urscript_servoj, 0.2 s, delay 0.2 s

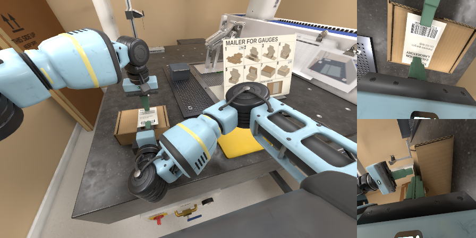R joints 117 6 -110 118 5 -113 22, 514 15 70, 99 -4 -17, -17 1 -99, 0. L joints 134 3 -103 59 108 -87 51, 605 13 81, 0 0 -100, 4 100 0, 0. Torso joints 359. Base. Head -14 46. Camera 209 -20 398, 68 -17 -72, -25 -97 0
servoj([2.0367, 0.0985, -1.9140, 2.0568, 0.0822, -1.9637, 0.3769]) # right
rq_move(255) # right
servoj([2.3350, 0.0576, -1.7967, 1.0218, 1.8823, -1.5184, 0.8883]) # left
rq_move(255) # left
set_torso([0.359])
set_base([0.000, 0.000, 0.0000])
set_head([-0.2511, 0.7988])

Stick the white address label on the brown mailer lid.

servoj([2.0401, 0.1002, -1.9104, 2.0561, 0.0863, -1.9604, 0.3750]) # right
rq_move(227) # right
servoj([2.3122, 0.0589, -1.8133, 1.0312, 1.8719, -1.4875, 0.8923]) # left
set_base([0.000, 0.000, 0.0001])
set_head([-0.2536, 0.7973])
